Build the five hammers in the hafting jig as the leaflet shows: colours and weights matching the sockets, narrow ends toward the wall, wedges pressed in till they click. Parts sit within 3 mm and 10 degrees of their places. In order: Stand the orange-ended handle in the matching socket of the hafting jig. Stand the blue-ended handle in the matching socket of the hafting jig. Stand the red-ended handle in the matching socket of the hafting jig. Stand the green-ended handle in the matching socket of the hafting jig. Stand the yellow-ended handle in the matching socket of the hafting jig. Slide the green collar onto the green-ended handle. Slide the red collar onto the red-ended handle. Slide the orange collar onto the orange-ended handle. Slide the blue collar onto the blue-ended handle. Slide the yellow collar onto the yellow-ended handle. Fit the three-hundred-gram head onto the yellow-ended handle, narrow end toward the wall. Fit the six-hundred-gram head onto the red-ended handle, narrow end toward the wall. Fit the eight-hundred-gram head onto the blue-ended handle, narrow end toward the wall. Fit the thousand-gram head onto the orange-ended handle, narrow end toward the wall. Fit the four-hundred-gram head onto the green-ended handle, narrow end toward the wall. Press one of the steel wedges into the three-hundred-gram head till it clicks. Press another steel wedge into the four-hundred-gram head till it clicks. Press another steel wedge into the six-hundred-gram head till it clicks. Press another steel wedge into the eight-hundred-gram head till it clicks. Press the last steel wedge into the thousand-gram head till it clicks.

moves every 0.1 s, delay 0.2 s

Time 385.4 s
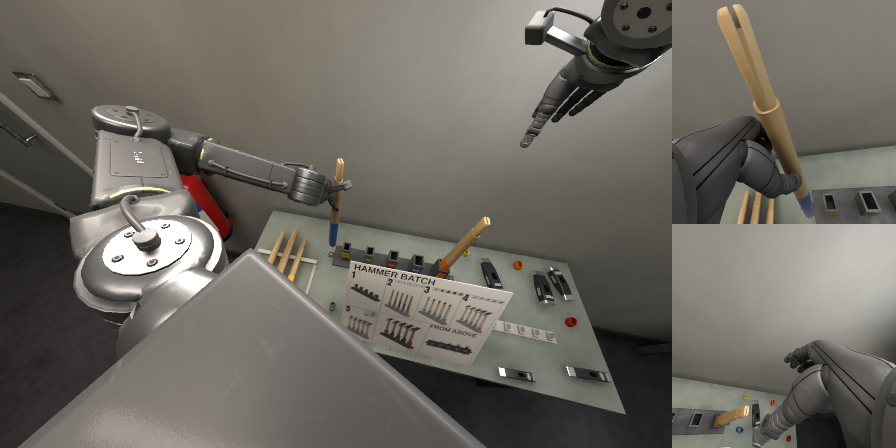C555 R583549334500600500563500577081t513490603i518589604m503590605r489590602l476588586e600513247 L506623357537593499514493401017t513481604i513441606m505462553r492464547l481465543e422554333 E539555

L568496488502513495500e552509520
L568497485502514495500e554508517
L567499483502514496500
L567501481501514496500
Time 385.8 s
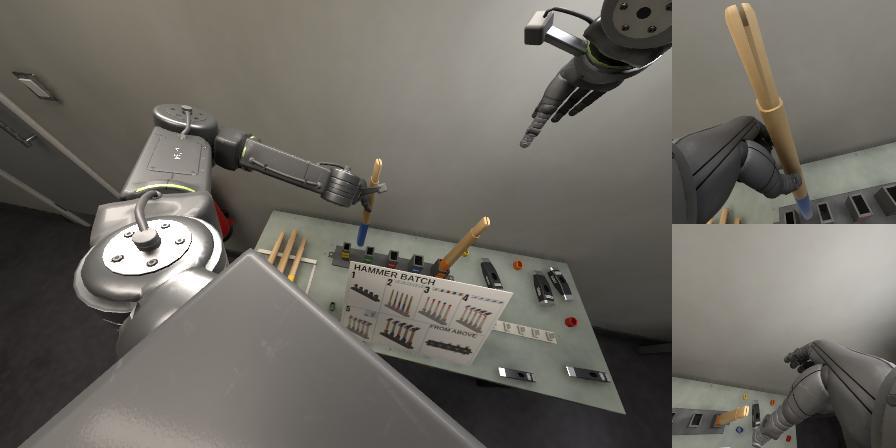C555 R583549334500600500563500577081t513490603i518589604m503590605r489590602l476588586e600513246 L529621354542591495498495400017t513481604i513441606m505462553r492464547l481465543e438558341 E539555

L566503478501514497500
L564506476500514497500e556509502
L561511475500513498500
L556514476500511498500
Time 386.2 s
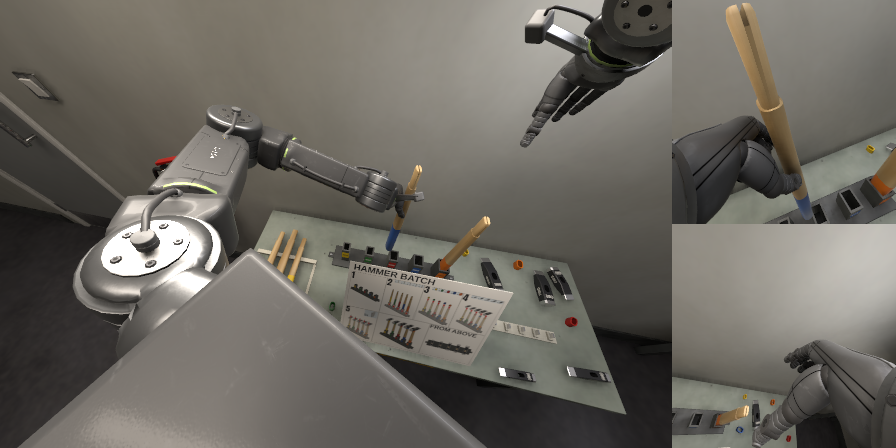C555 R582548334500600500563500577081t513490603i518589604m503590605r489590602l476588586e599512247 L553621348544589489481497402017t513481604i513441606m505462553r492464547l481465543e457561345 E539555

L546516480500507499500
L533515486500504499500
L519510492
hold
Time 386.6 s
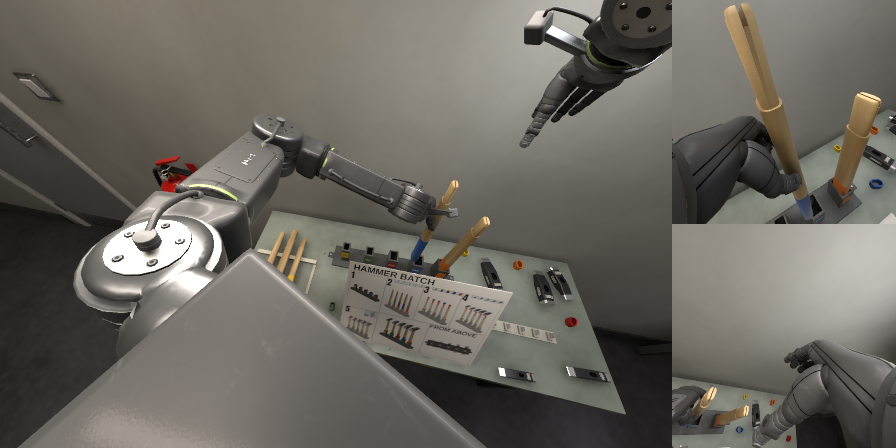C555 R582549334500600500563500577081t513490603i518589604m503590605r489590602l476588586e599512247 L572626340544588482468497405017t513481604i513441606m505462553r492464547l481465543e475566344 E539555

L500501499
hold
hold
hold
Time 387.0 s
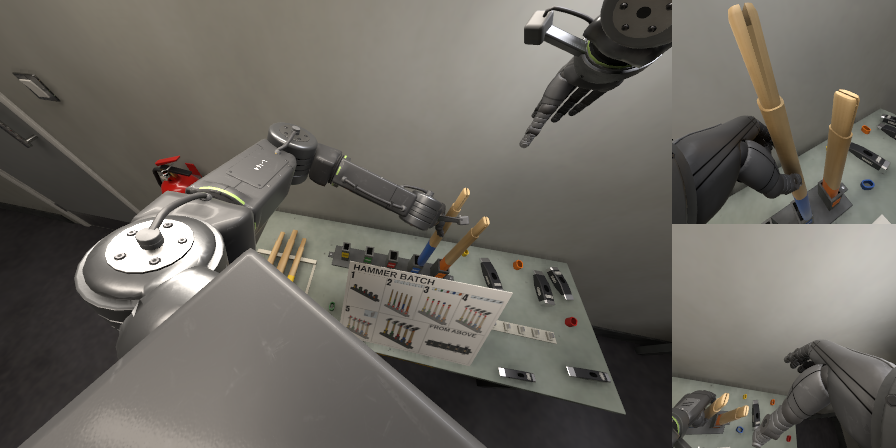C555 R582549334500600500563500577081t513490603i518589604m503590605r489590602l476588586e599512247 L577629338544588481466497406017t513481604i513441606m505462553r492464547l481465543e479568342 E539555

hold
hold
L499499500
hold
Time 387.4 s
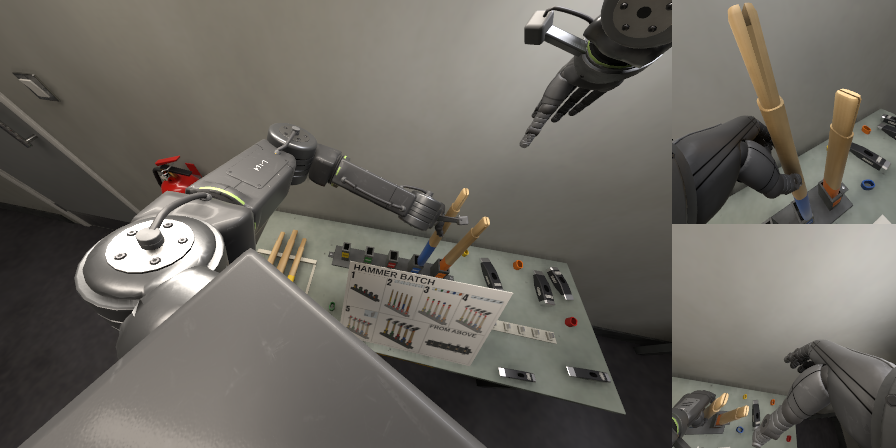C555 R582549334500600500563500577081t513490603i518589604m503590605r489590602l476588586e599512247 L577629339544588482466497406017t513481604i513441606m505462553r492464547l481465543e479568342 E539555

hold
hold
hold
hold
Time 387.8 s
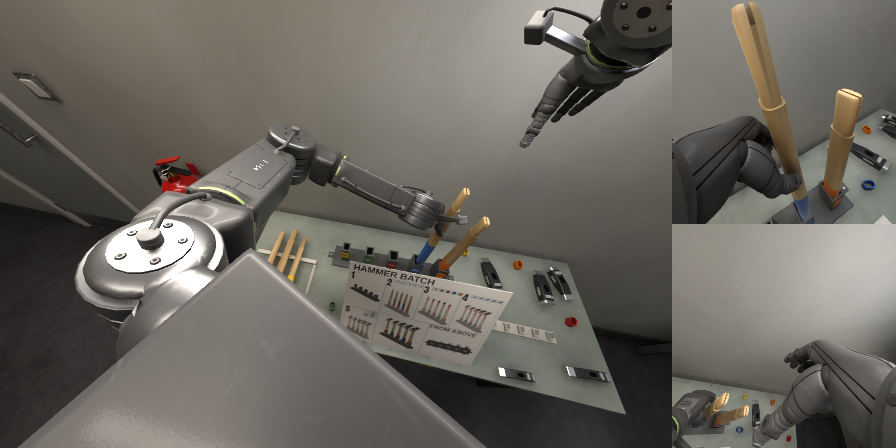C555 R582549334500600500563500577081t513490603i518589604m503590605r489590602l476588586e599512247 L577629339544588482466497406017t513481604i513441606m505462553r492464547l481465543e479568342 E539555

hold
hold
hold
L499499500
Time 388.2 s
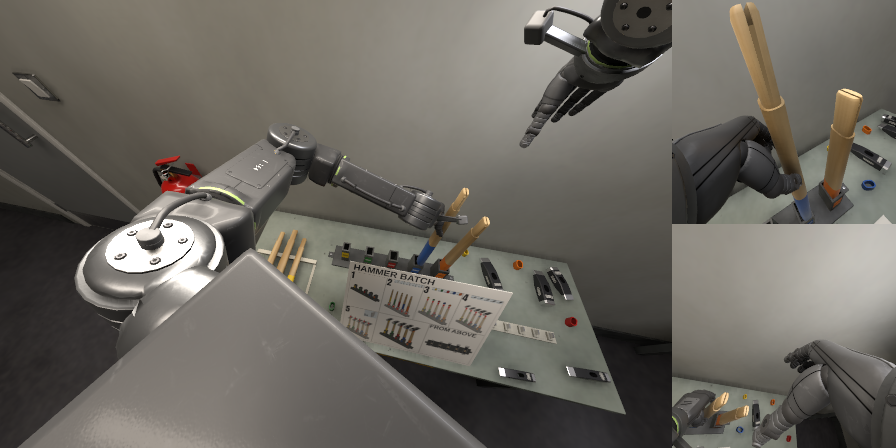C555 R582549334500600500563500577081t513490603i518589604m503590605r489590602l476588586e599512247 L577629339544588482466497406017t513481604i513441606m505462553r492464547l481465543e479568342 E539555

L499500502
L498500504
L498501504
L499503503
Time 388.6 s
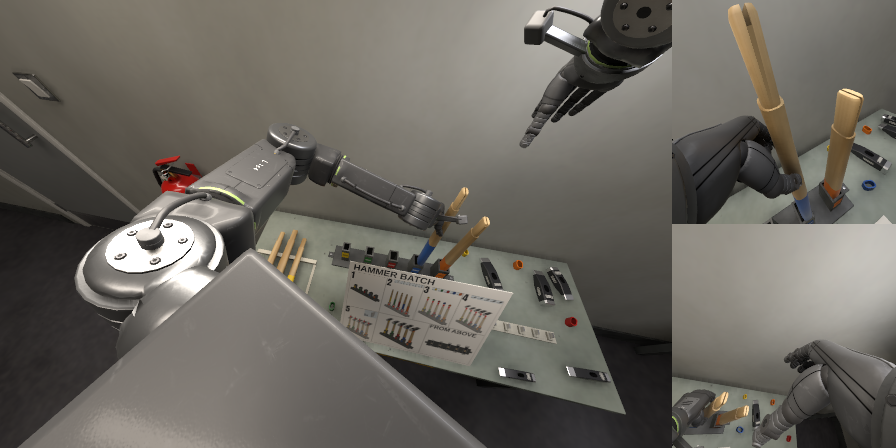C555 R582549334500600500563500577081t513490603i518589604m503590605r489590602l476588586e599512247 L577629339544588482466497406017t513481604i513441606m505462553r492464547l481465543e479568342 E539555

L499505501e504501499
L500506499e504500499
L499506498
L499506498
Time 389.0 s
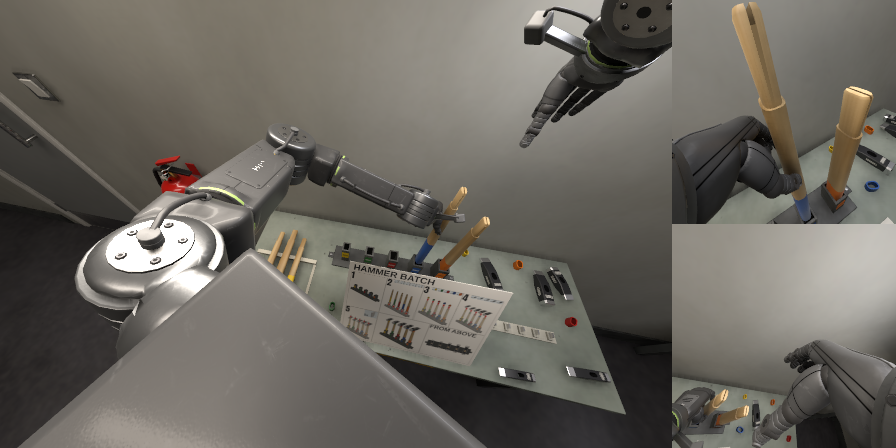C555 R582549334500600500563500577081t513490603i518589604m503590605r489590602l476588586e599512246 L577630341544588482466497406017t513481604i513441606m505462553r492464547l481465543e479569342 E539555

L499504499t502486497i501515496
L500502499
L500500499
hold
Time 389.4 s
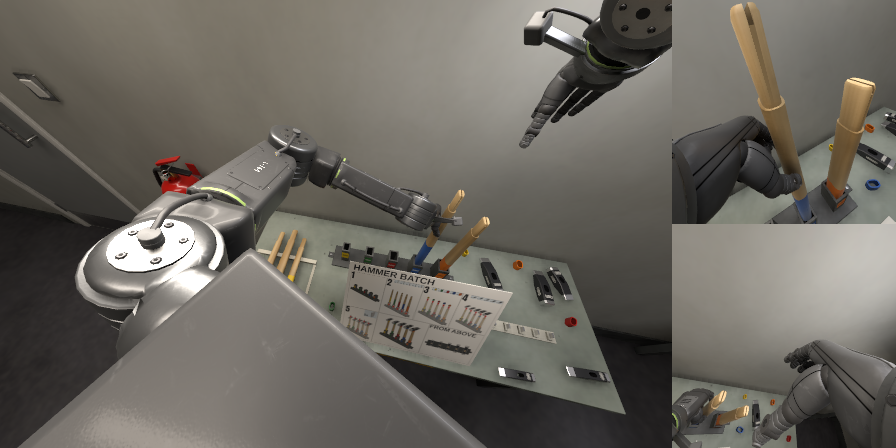C555 R582549334500600500563500577081t513490603i518589604m503590605r489590602l476588586e599513247 L577633341544588482466497406017t513481604i513441605m505462553r492464547l481465543e479569342 E539555

hold
L499507498
L499515497
L499526496
L499531495
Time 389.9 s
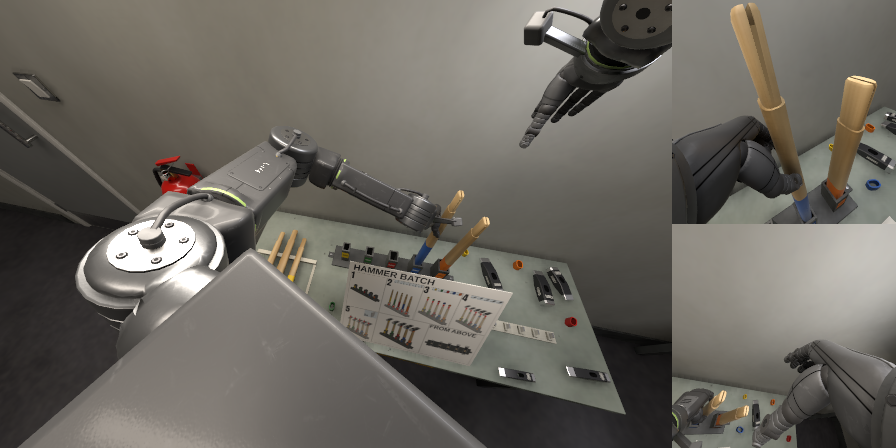C555 R582549334500600500563500577081t513490603i518589604m503590605r489590602l476588586e599513247 L577633341544588482466497406017t513481604i512441605m505462553r492464547l481465543e479570342 E539555

L499533495e507518491
L498532495t501489498i502511498e507517491
L499526496t500496499i500504499
L499519497t500501500i500499500
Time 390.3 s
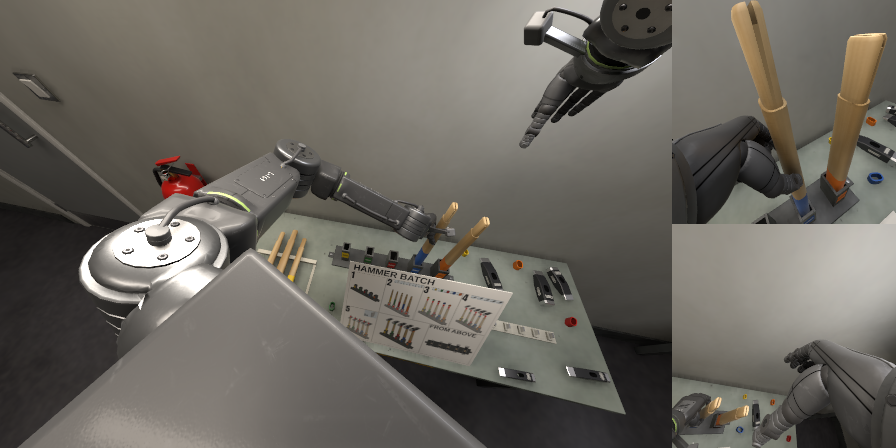C555 R582549334500600500563500577081t513490603i518589604m503590605r489590602l476588586e599513247 L577644340544588482466497406017t514481605i512441605m505462553r492464547l481465543e481576339 E539555

L499510497i500499500
L497503498t501502500i500498500
L489496501t500502500i500498500
L479490504t500502500i500498500
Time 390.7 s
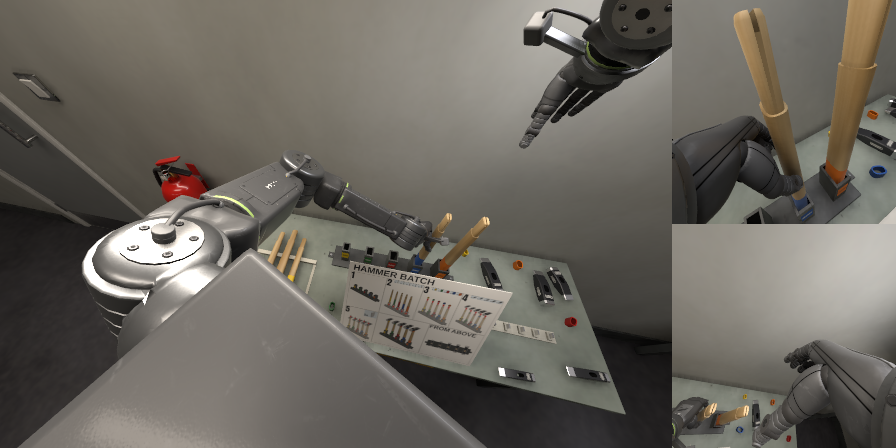C555 R582549334500600500563500577081t513490603i518589604m503590605r489590602l476588586e599513247 L577651339544588482466497406019t513483605i512440605m505462553r492464547l481465543e482580337 E539555

L469484506500499501500t499505500i500495500m500501503r500500501l500500501
L462481508500498502500t499504500m500501506r500502505l501502504e467483513
L455479514498493505500i501497500m500501506r500501504l500501503e466477513
L449479520496488509500m500500505r500502505l500502504e466474512
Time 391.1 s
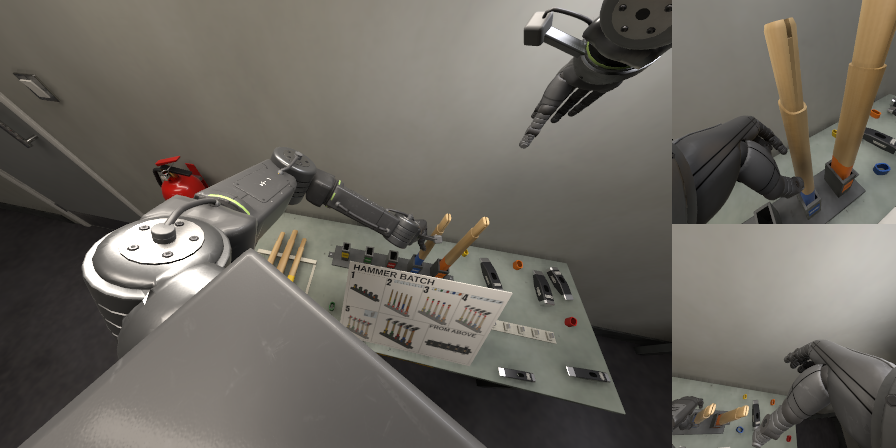C555 R582549334500600500563500577081t513490603i518589604m503590605r489590602l476588586e599513247 L571649340544588482467497406024t513486605i512436605m505462554r492464547l481465543e476579339 E539555

L443483524493484512500m500500503r500501504l500500502e465475509
L440488525492483514500m500500502r500501503e465478506
L437493524491482513500r500500502l501501502e464481503
L435497521492481512500m500500501e464484500
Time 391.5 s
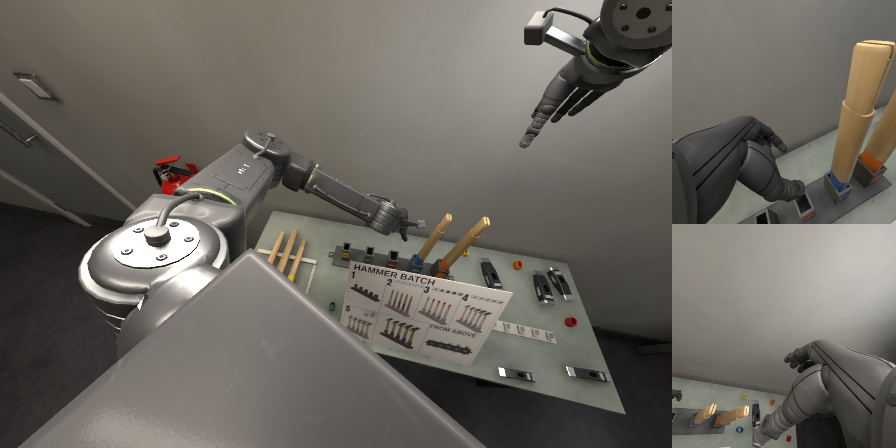C555 R582549334500600500563500578081t513490603i518589604m503590605r489590602l476588586e599513247 L555642346539591484478492403028t513488605i513433605m505463561r492466553l482467548e464571343 E539555

L434503517492480511500l500501502e464486498
L433507513493479511500l500500501
L434512508493478510500
L435515505493478510500
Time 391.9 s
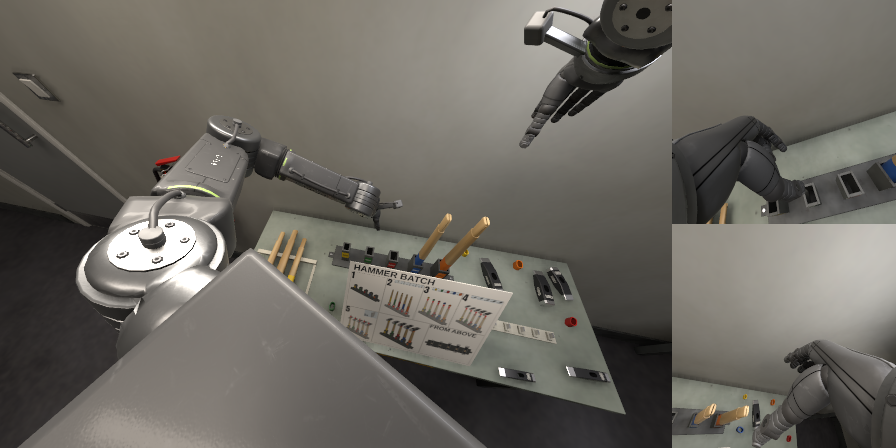C555 R582549334500600500563500578081t513490603i518589604m503590605r489590602l476588586e599513247 L535641354531594482499482402028t513489605i513433605m505463562r492466555l482468549e450565343 E539555

L436520502493478509500
L438523499494478510500
L440526497494478510500
L442527495494479510500
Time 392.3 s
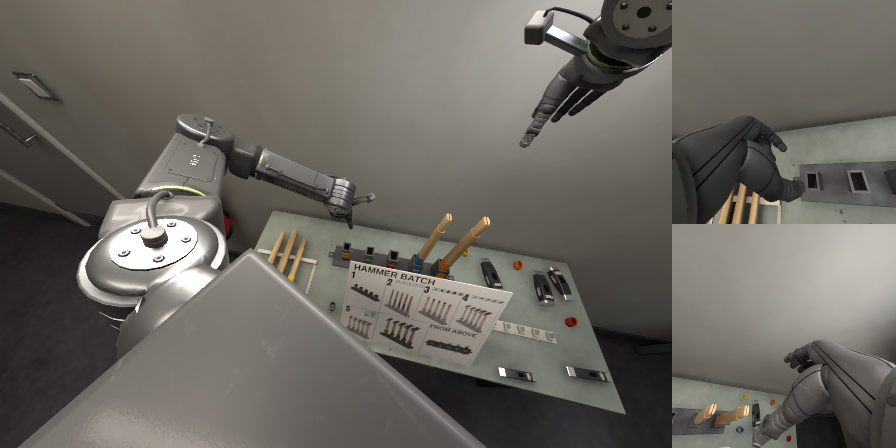C555 R582549334500600500563500577081t513490603i518589604m503590605r489590602l476588586e600513247 L510646357524595481529474408028t513489605i513433605m505463562r492466555l482467550e439563341 E539555

L445529494494479510500e490502495
L447531493494479510500
L450533493493479510500
L451534492493479511500
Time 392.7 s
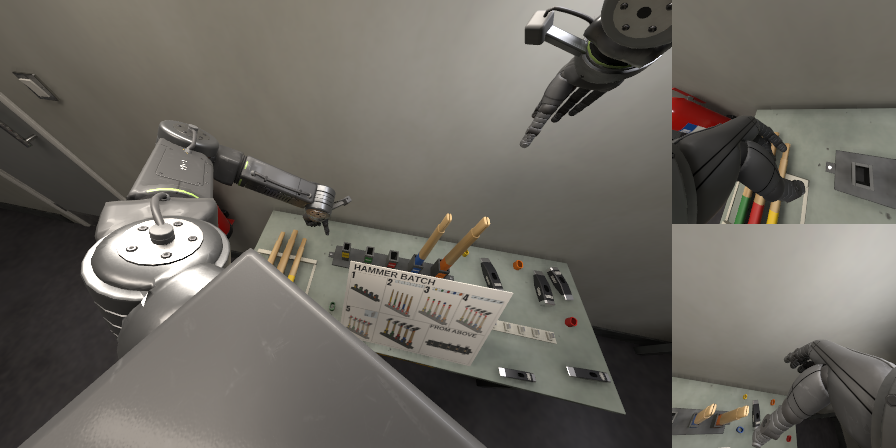C555 R583549334500600500563500577081t513490603i518589604m503590605r489590602l476588586e600513247 L490656357519596479554473421028t513489605i513433605m505463562r492466555l482467550e432564338 E539555

L454535492493480511500
L457535492493480511500
L460536493493480511500
L463536494493480511500
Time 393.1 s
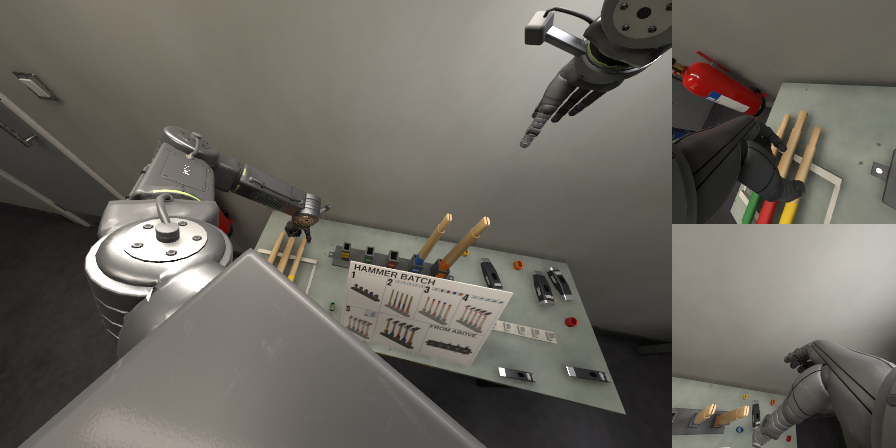C555 R583549334500600500563500577081t513490603i518589604m503590605r489590602l476588586e600513247 L472668354512596475575475439028t513489605i513433605m505463562r492466555l482467550e432567337 E539555

L467535494493481511500
L472531495493482510500
L479524496494485508500
L487517497495489506500
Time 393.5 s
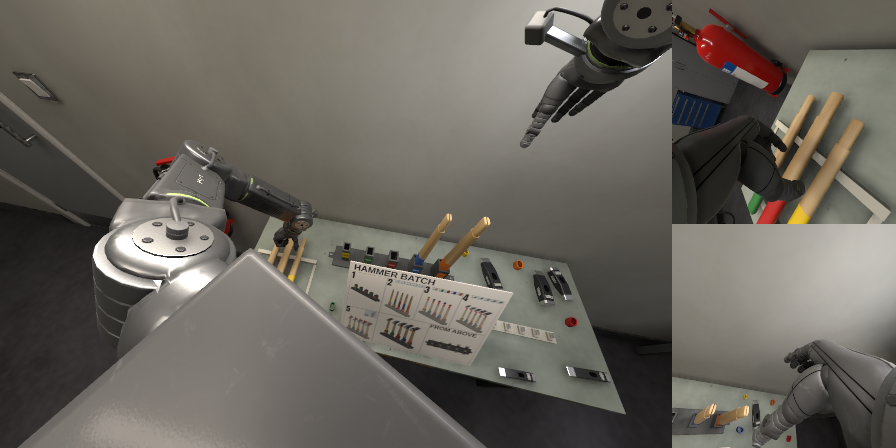C555 R583549334500600500563500577081t513490603i518589604m503590605r489590602l476588586e600513247 L459681352507595469590481461028t513489605i513433605m505463562r492466555l482467550e436575336 E539555

L494509498497494503500
hold
hold
hold
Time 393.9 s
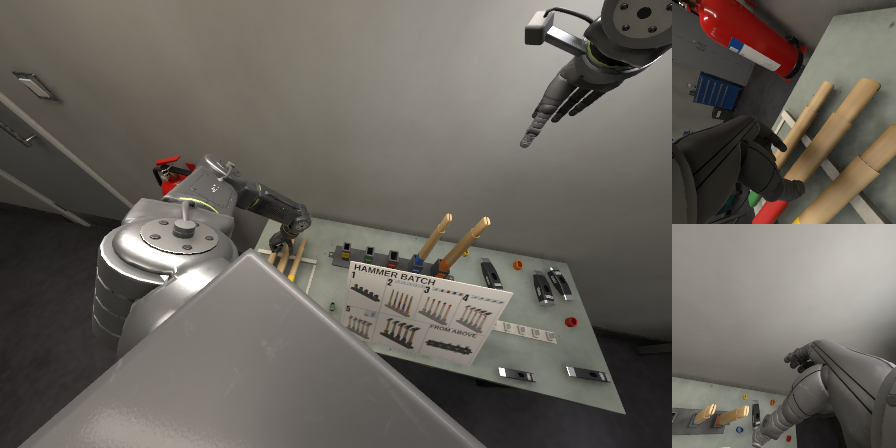C555 R583549334500600500563500577081t513490603i518589604m503590605r489590602l476588586e600513246 L453688351505593463596486476028t513489605i513433605m505463562r492466555l482467550e441581335 E539555

hold
hold
L500498499
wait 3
L501505499500499500500
L502511500
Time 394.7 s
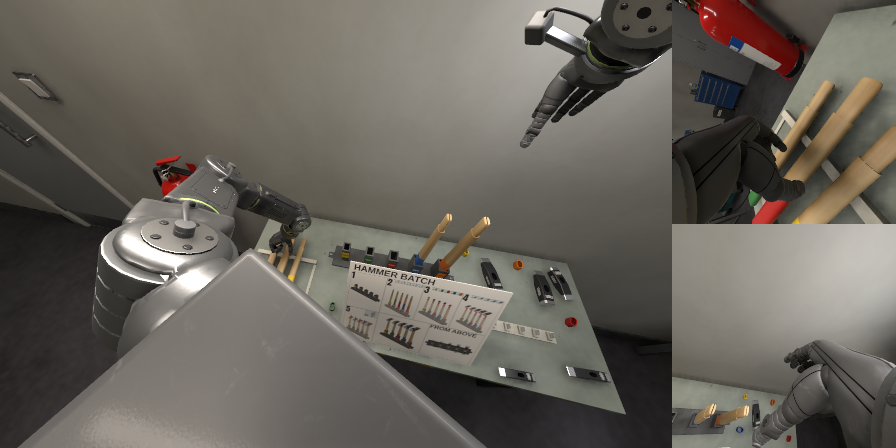C555 R583549334500600500563500577081t513490603i518589604m503590605r489590602l476588586e600513247 L453688351505593463596486477028t513489605i513433605m505463562r492466555l482467550e441581335 E539555

L502518500e517514497
L502520500t500497500i500503500
L501519500501500500500t500495500i500505500
L500515499t500495500i500505500
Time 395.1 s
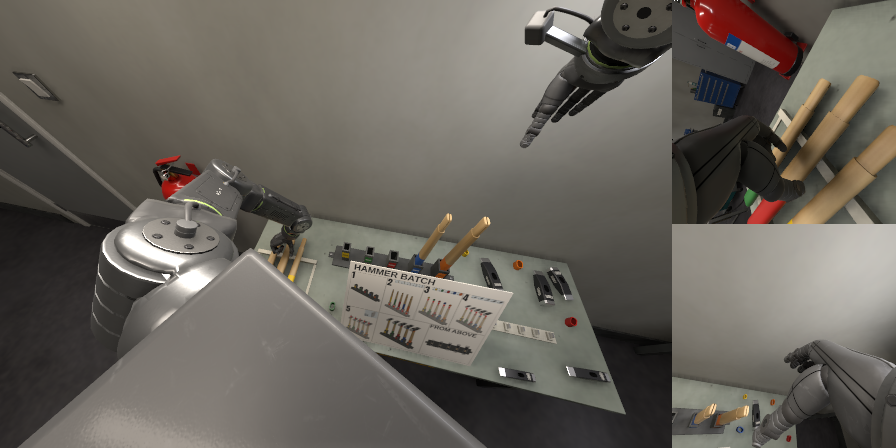C555 R583549334500600500563500577081t513490603i518589604m503590605r489590602l476588586e600513247 L453691352505593463596486478028t513489605i513433605m505463562r492466555l482467550e444584334 E539555

L500509499t500495500i500505500
L500504498t500495500i500505500
Lt500495500i500506500
Lt500495500i500506500
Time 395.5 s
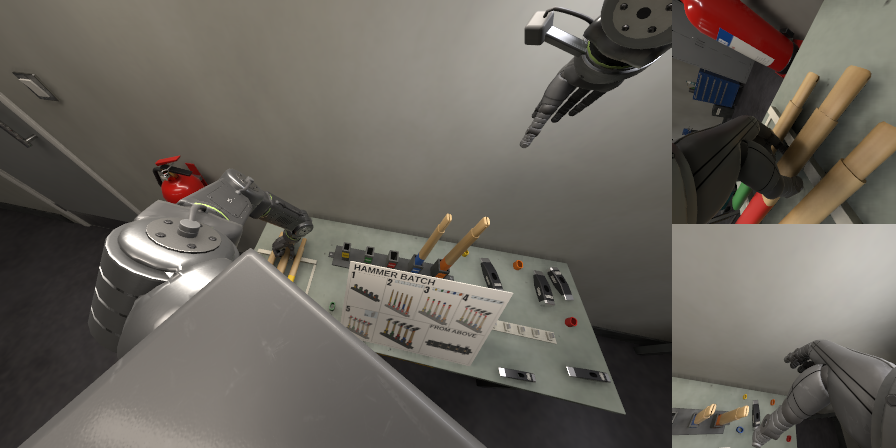C555 R583549334500600500563500577081t513490603i518589604m503590605r489590602l476588586e600513247 L453698352505593463596486478020t513483605i513438606m505463562r492466555l482467550e448589332 E539555

Lt500497499i500504499
Lt501492498i501508498m500500499r500500499l500500499
Lt501487496i502513496m500500497r500500497l501500498
L500498499t501486496i502514496
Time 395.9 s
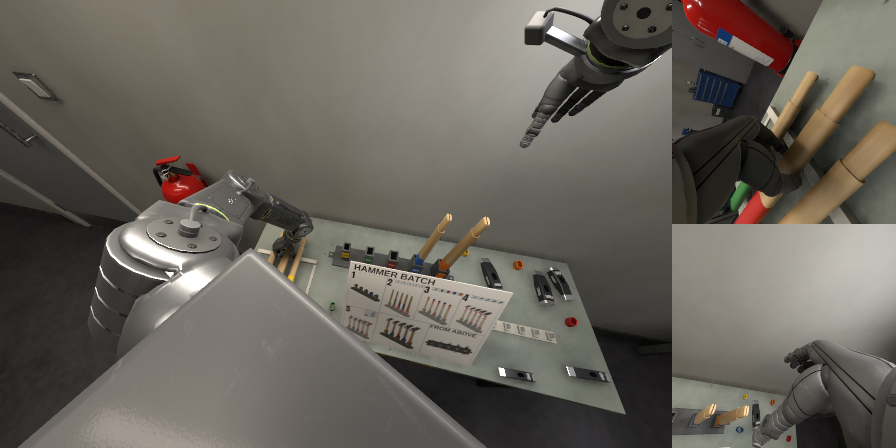C555 R583549334500600500563500577081t513490603i518589604m503590605r489590602l476588586e600513247 L454698352505593463596486478016t513481605i513441606m505463562r492466555l482467550e448589332 E539555

L500492498t501486497i502514496m500500497l501500498
L499484497t501486497m500500497r500500498l500500498
L499473494r500500498l500500498
L498466491m500500497r500500498l500500498
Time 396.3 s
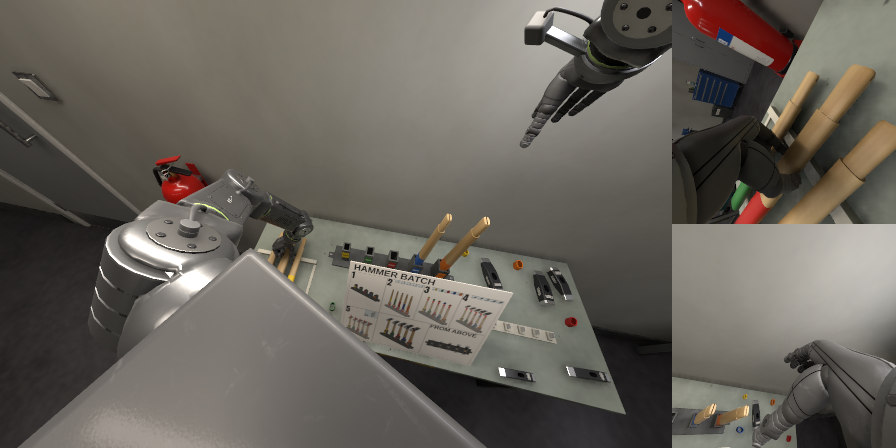C555 R583549334500600500563500577081t513490603i518589604m503590605r489590602l476588586e600513247 L454697352505593463596486478014t513480604i513442605m505463559r492466552l483467547e448589332 E539555

L498462488
L497461485m500500498r500500498l500499498
L497462482m500500498r500500498
L496465481
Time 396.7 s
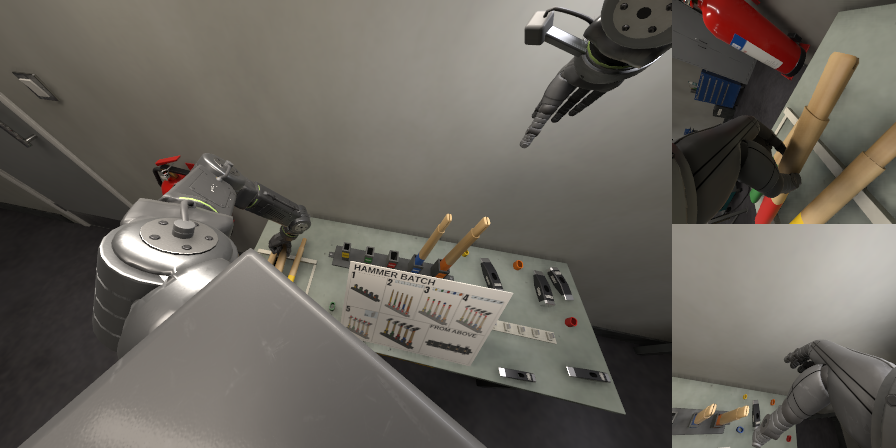C555 R583549334500600500563500577081t513490603i518589604m503590605r489590602l476588586e600513246 L453687350505593464596486477014t513480604i514442605m505463555r492466550l482467545e440580335 E539555

L496471482499499500500e482480499
L497478486i501514496m500499499r499499499l500499499
L498487490
hold
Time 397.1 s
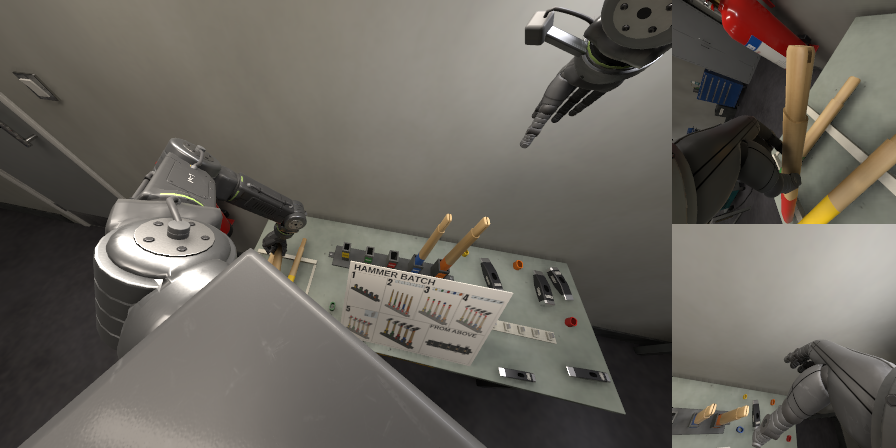C555 R583549334500600500563500577081t513490603i518589604m503590605r489590602l476588586e600513247 L452675344505593464596486478014t512480604i513443605m505463554r492466548l482466544e431572335 E539555

hold
Lr500499499
hold
hold
hold
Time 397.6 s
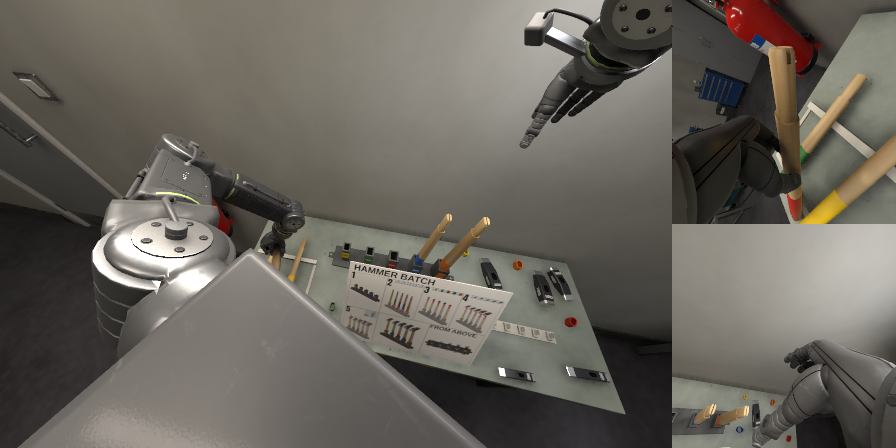C555 R583549334500600500563500577081t513490603i518589604m503590605r489590602l476588586e600513247 L451673342505593463597486478015t512480604i513443605m505462553r491465547l482465543e429569334 E539555

L500487499
L500475499
L501464499501502500500
L502463499502505499500
L503469502505510498500
L505477505508515497500
